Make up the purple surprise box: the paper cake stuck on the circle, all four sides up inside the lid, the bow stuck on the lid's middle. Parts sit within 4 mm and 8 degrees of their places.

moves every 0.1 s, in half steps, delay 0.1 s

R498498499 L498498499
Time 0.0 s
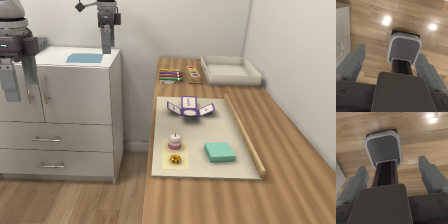C527 R419566401500600501505501400094e383450392 L449566496499600500506500400094e398462488

B502501500
B508505499
B517511498
B525516497
B532521496
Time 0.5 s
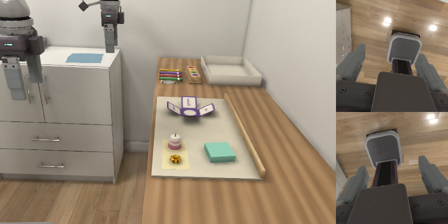C527 R422566404501600501505501400094e386450395 L453565498500600500506500400094e401462490

B539525496
B545528495
B549531495
R500500500 B553533494
B555535494
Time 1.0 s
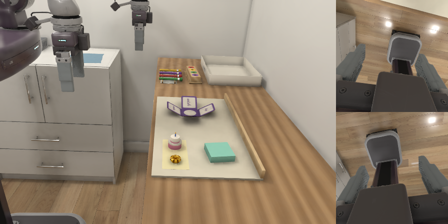C527 R446566419500600501503501400094e407450409 L478565513499600500504500400094e424462505

B556536494
B557536494
B555534493
B552533494
B549531495
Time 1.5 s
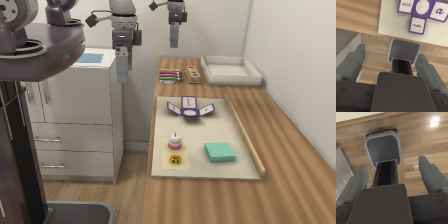C527 R473567436500600500501500400094e437450429 L507566530499600500502500400094e456462524

B544528495
B537524495
B530519496
B524515498
B516510499
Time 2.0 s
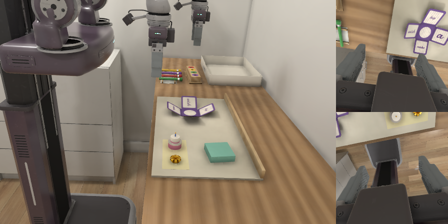C527 R496566451500600500499500400094e458450443 L532566543499600500500500400094e479462537

B507505499
hold
hold
hold
hold
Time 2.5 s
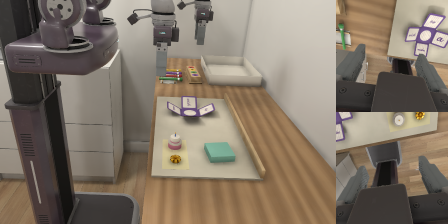C527 R498566452501600501499501400094e462450445 L534565544499600500499500400094e483462540

hold
hold
hold
hold
R499508496500490500460 L524504516503496484500
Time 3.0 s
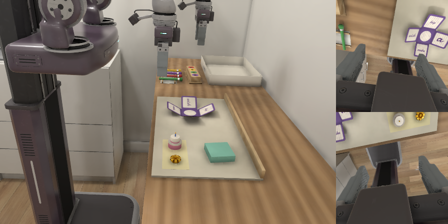C527 R499566452500600501499501400094e462450445 L535566545499600500499500400094e483462540

R506520495500476500460 L556512534503492470500
R511532493500464500464 L565510541504492466500
R513540492500458500500 L560506544506492466500
R511542491500454500500 L559500547507492464500
R510540488501452498500 L559494552508490461500
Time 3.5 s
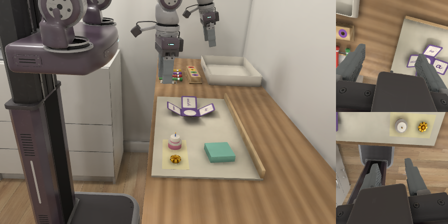C527 R502575450500600500528501404046e470454446 L550568554525597504506503400094e485464543

R512542489501452498500 L559488560509488459500
R512542489500452500500 L557484566511490457500
R512542489500452500500 L550486570515494459500
R514542490501452498500 L539488569517498459500
R514542490501452498500 L528492559518506464500
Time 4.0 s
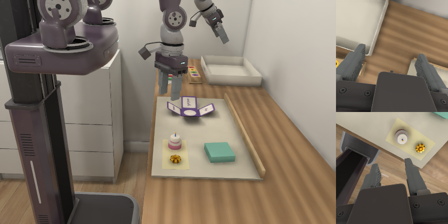C527 R506587447499600501568501427046e482463445 L566566570558580516516508402094e486468549

R512542489499452497500 L517500547520514469500
R510542488499454497500 L505510525518524474500
R512544489500454500500 L494520505515530478500
R514556490500456500500 L485530481510536482500
R511568491501462498500 L473538458505542489500
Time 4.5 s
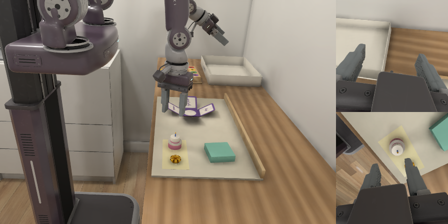C527 R510600444500600500593500464046e492474443 L569569578579560511499520402094e488474557

R507560492501472498500 L458546441500546494500
R504544495501484498500 L444554430494548498500
R501522498 L431556426491546503500
L419558425489544509500
R498498499500500500500 L413556429490542514500
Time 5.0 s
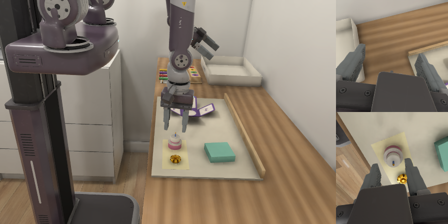C527 R512613443500600500598500482046e500487443 L554583561578558475459517410094e489483565

L409556434490538518500
R499498497 L417546445491534516500
L428534455493528515500
L447524469496520511500
L465514479498512508500
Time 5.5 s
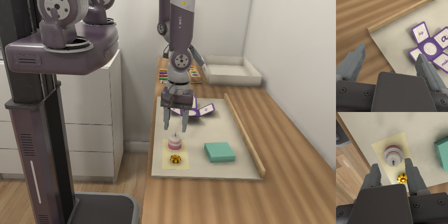C527 R512612443500600500598500482046e500487442 L533595546558564449432503427094e490489571

L481506488499506504500
hold
hold
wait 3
R496498499 L498496499
hold
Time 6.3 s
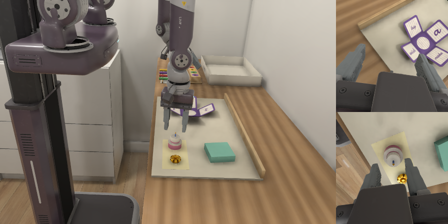C527 R512612443500600500598500482046e500487442 L530597544554565446429500429094e490491571

hold
hold
R501512496500500500497
R501526496
R501532496500500500497
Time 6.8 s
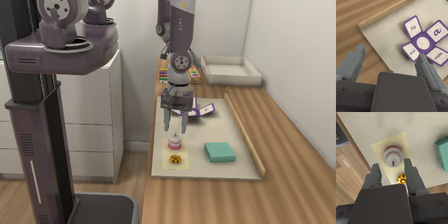C527 R512614443500600500598500482043e500488442 L530596544554565446429500429094e490490571

R501532498e521532498 Le498500499
R499526497501500498497e519526500
R498518499
R498508499 L496498499
hold
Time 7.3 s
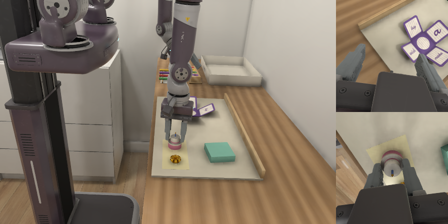C527 R512622442500600500598500482038e504495442 L530596544554565446429500429094e490490571

hold
R498500499500500500497
R498500499500500500496
R498498499500500500497
hold
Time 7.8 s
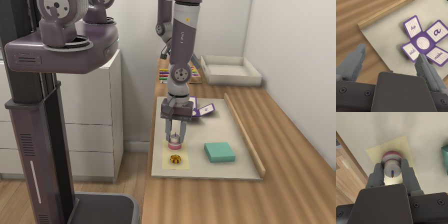C527 R512622442500600500598500482032e505496442 L530596544554565446429500429094e490490571

R498498499500500500497
hold
R496500499500500500497
hold
hold
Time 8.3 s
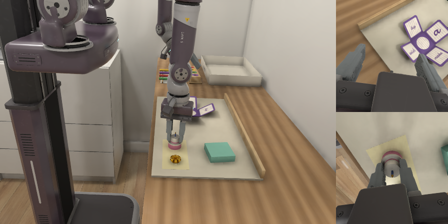C527 R512622442500600500598500482029e504495442 L530596544554565446429500429094e490490571

hold
R501478504
R502454513
R505438525
R510432536
R518450558
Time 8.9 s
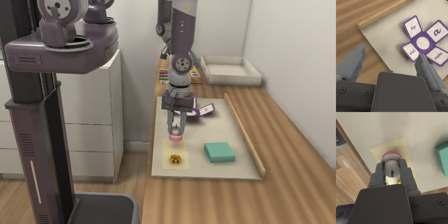C527 R513613445500600500598500482028e501487445 L530596544554565446429500429094e490490571

R521476580
R526494592
R527504596
R526508598
R525510596501500498500
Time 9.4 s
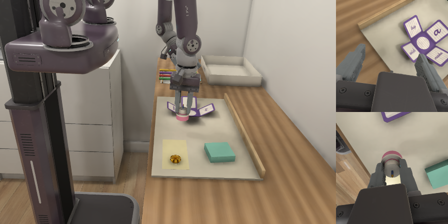C527 R519607467500600500598500482028e497484461 L530596544554565446429500429094e490490571

R527508596
R526508598
R525508594
R525508587
R519506567 L499498497
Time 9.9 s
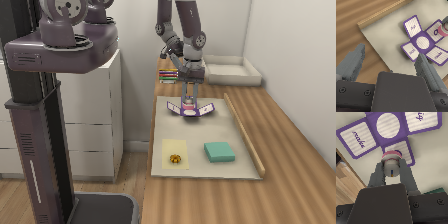C527 R526609494500600499598500482028e496492477 L529596544554565446429500429094e490490571

R511504545
R506500523
hold
hold
R499500497
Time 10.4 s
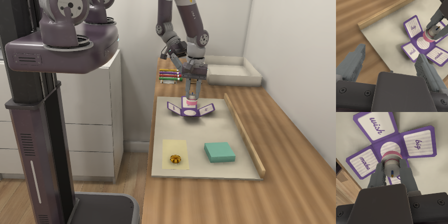C527 R529610506500600500598500482028e495497482 L530596544554565446429500429094e490490571

hold
hold
R494518500
R491538501499500502500
R494544500
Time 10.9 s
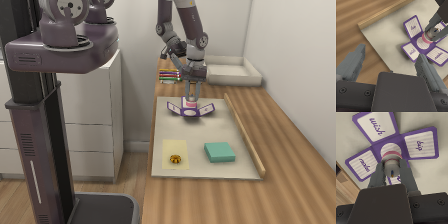C527 R529612506500600500598500482028e495498483 L530596544554565446429500429094e490490571

R498538499
R499528497
R497518497
R497508497
R498502499
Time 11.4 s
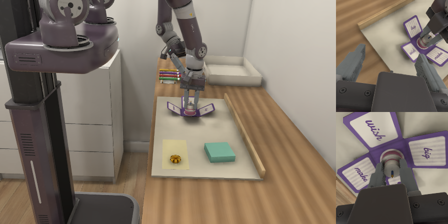C527 R529621506499600500598501482029e497506484 L529596544554565446429500429094e490490571

R498496499
R498488499
hold
hold
hold
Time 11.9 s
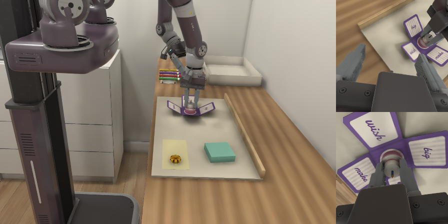C527 R529620506499600500598501482028e497505484 L530596544554565446429500429094e490490571

hold
R520498483 L500512481
R541498469 L503526463500502500500
R557498457 L504538447
R566498449 L505546437
